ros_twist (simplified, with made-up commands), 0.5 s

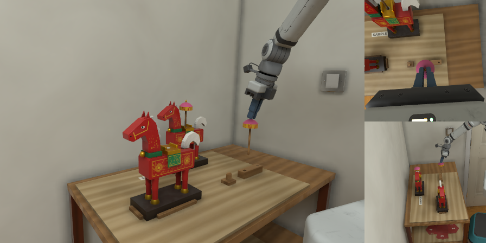R 578 -30 1065, 30 9 -95, 29 -96 0, 7. Camera -80 515 1177, 91 -38 -17, -38 -92 2

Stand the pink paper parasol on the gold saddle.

twist: {linear: {x: -0.076, y: 0.200, z: 0.103}, angular: {x: -0.02, y: -0.02, z: 0.00}}
gripper: {position: 0.007}
